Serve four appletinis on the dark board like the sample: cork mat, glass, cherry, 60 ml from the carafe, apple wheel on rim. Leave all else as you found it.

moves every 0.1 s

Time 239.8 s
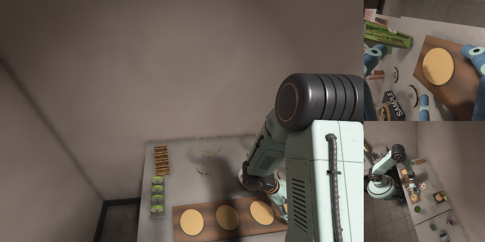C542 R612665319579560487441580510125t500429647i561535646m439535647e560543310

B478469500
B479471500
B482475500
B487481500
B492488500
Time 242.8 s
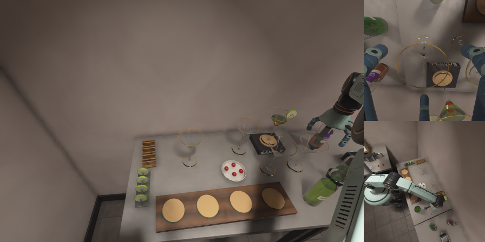C542 R648631372502600498409502541125t500429647i561535646m439535647e597551304

R502506508502501502500
hold
hold
hold
R501505503
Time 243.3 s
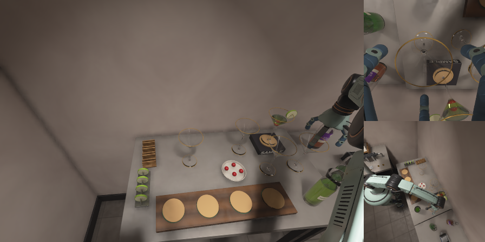C542 R649632374500600500409500541125t500429647i561535646m439535647e598554306

R501511506
R500516506
R500517503
R500516501
R500512500
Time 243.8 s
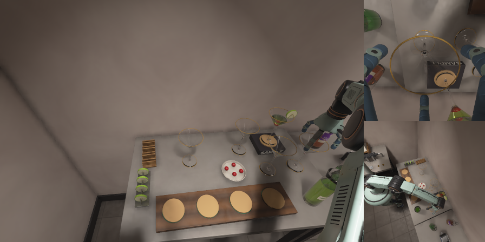C542 R649640376500600500409500541125t500429647i561535646m439535647e600558308

R500507500
hold
hold
Rt500513500i489494500m511494500
hold
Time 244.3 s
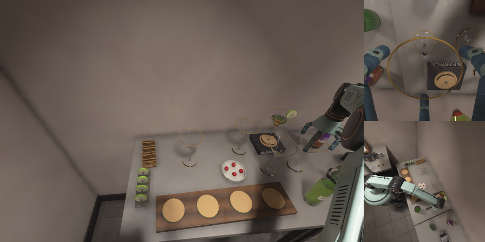C542 R649642376500600500409500541112t500436647i555532646m445532647e600559308

Rt500510500i491495500m509495500
Rt500504500i499500500
Rt500495501i495497501m504498501
Rt500499501i490494501m508495501
Rt500504500i487492500m511493500
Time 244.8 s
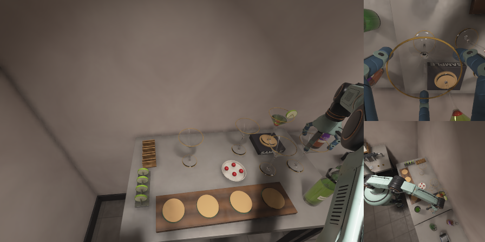C542 R649642376500600500409500541104t500437647i551529647m449528647e600559308

Rt500507500i490494500
hold
Rm509496500
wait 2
R500491500
R499483500i492495500m508495500
R498477498
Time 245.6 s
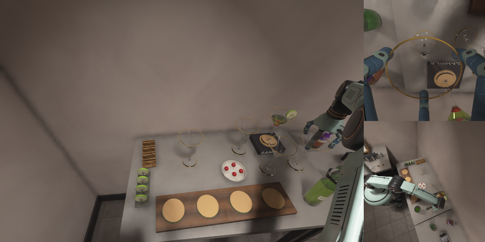C542 R649638376500600500409500541102t500437647i550528647m450528647e599558307

R496476494
R491478485
R485482476
R479483469i492494500m508494500
R476483466
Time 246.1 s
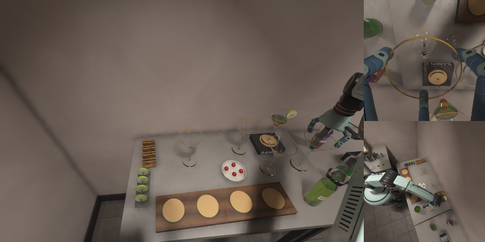C542 R643628366500600501409500541102t500437647i550528647m450527647e593543299

R474484466
R471485467
R469487468
R467490470
R465494472t500507501i493493501m507494501
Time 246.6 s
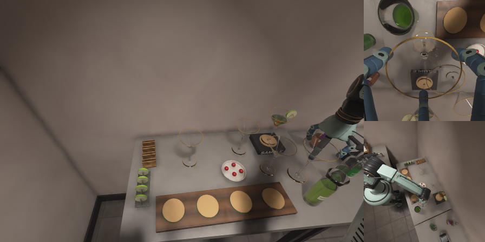C542 R627621348500600501409500542102t500437647i550527646m450527646e580525284

R464499475
R463505476
R462511478
R465515480
R471515483
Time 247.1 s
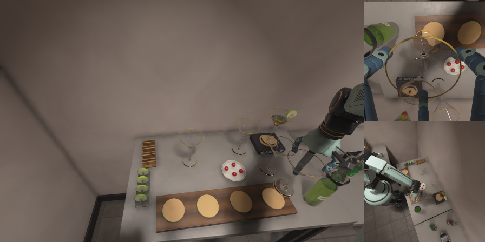C542 R608625336501600501409500541103t500436647i551526647m450526647e569517273

R479513488i492494500m506494500
R486509492
R494504496
hold
hold
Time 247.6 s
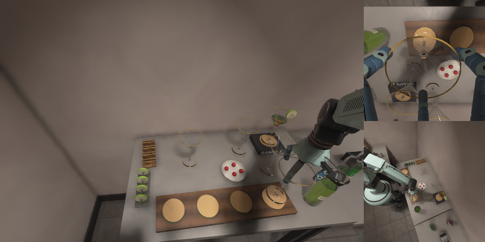C542 R601630331500600500409500541103t500436647i551526647m449526647e566516271

R498507500
R497513500499500500500i494494500m506494500
R497514501
R499511500500500499500
R500509500
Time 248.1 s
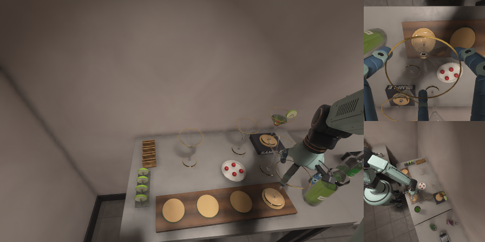C542 R600635332501600500409501541103t500436647i551526647m449526647e567518274

R500508500t500506501i495495500m504496500
R500505500t500502500i498498500m502499500
Rt500499500i501501500m499502500
Rt500496500i503503500m497503500
Rt500494500i505504500m495503500
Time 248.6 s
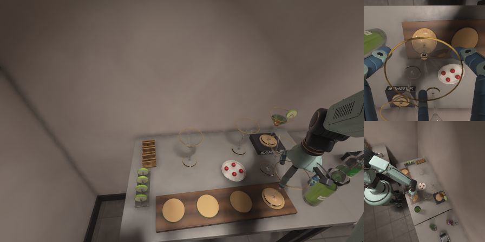C542 R600637332501600500409501541105t500434647i552526647m449526647e568518275

Rt500490499i511508500m490507500
Rt500495500i509507500m491507500
Rt500499500i505506500m494506500
Rt500502500
Rt500502500
hold
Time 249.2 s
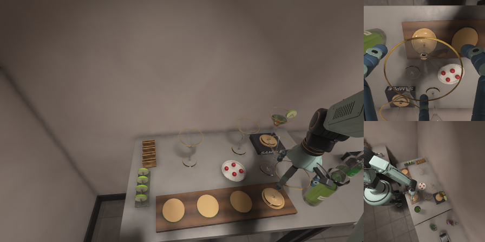C542 R600637332501600500409501541126t500429647i561535647m438535647e568518275

hold
hold
R500491500
R500482500
R500476502
R501474507500499500500
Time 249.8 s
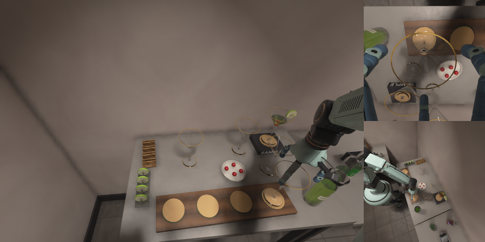C542 R600629332501600500409501541126t500429647i561535647m438535647e566517272

R504476519500497501500
R507478531500494501500
R511484541500491500500
R513490545500490500500
R515501548500490500500
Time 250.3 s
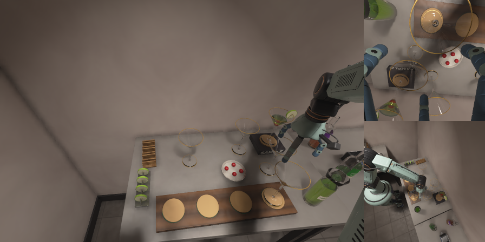C542 R605620352500600500404500528126t500429647i561535647m438535647e570521280

R515513545500491500500
R514522539501492500500
R512526530501494500500
R509522520501497500500
R505516511501498500500
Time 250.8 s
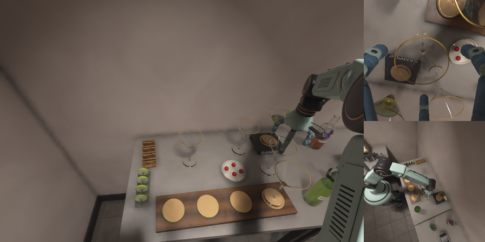C542 R611631368500600499402500517126t500429647i561535647m438535647e577534297

R502508504
hold
hold
hold
R500505503
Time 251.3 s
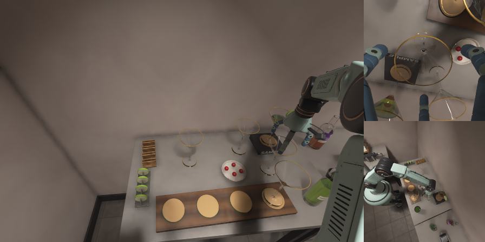C542 R612633369500600500401500517126t500429647i561535647m438535647e578535298

R500511504
R500516504
R500518502
R500516501
R499511500
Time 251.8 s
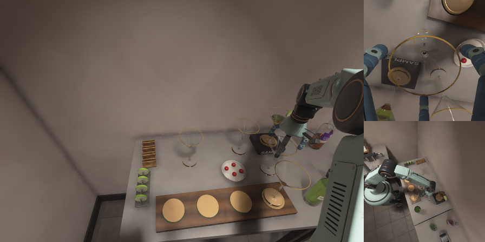C542 R611641371500600500401500517126t500429647i561535647m438535647e579538301

R499506500
hold
hold
Rt500506500i496498500m504499500
Rt500512500i491495500m509496500
Ri491495500m509495500
